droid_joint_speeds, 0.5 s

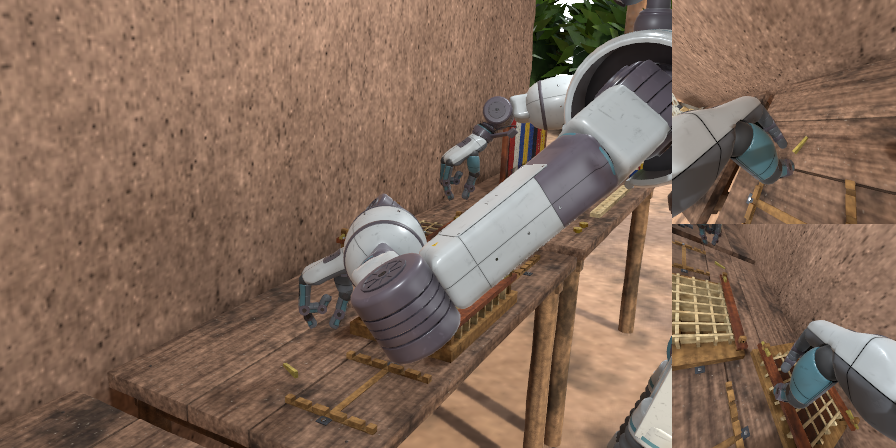R joints 76 80 -76 98 106 -46 -39, 622 -476 225, 1 0 -100, 70 72 1, 11, tips 21 36 153, 23 81 154, 9 54 92. L joints 50 54 -62 123 18 -94 95, 580 259 125, 3 1 -100, -81 -58 -3, 11, tips 21 -36 153, 23 -80 155, 9 -55 93. Torso joints 541. Base. Camera -194 1380 754, 53 -80 -30, -83 -55 0

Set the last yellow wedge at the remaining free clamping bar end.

[0.00, 0.00, 0.00, 0.00, 0.00, 0.00, 0.00, 0.91, 0.000, 0.000, 0.000, 0.000, 0.000, 0.000, 0.000, 0.000, 0.000, -0.07, -0.27, 0.19, -0.42, 0.02, -0.51, 0.61, 0.91, 0.000, 0.000, 0.000, 0.000, 0.000, 0.000, 0.000, 0.000, 0.000, 0.001, 0.000, 0.000, 0.000]
